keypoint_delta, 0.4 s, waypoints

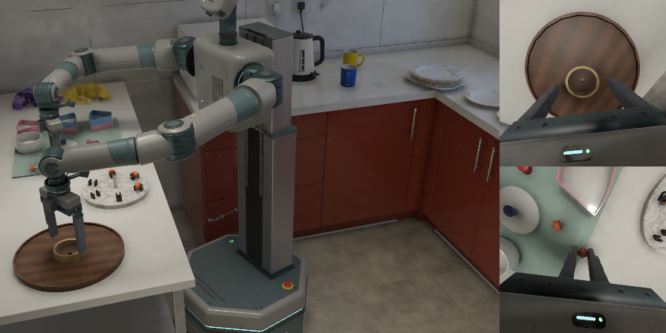R -713 1046 1995, 0 100 0, 52 0 -85, 25. L -537 1042 1468, 0 100 0, 79 0 -61, 120. Base. Camera 1104, 0 48 88, 100 0 0

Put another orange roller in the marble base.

R604474380499500488498500512 L500501499 B500500500
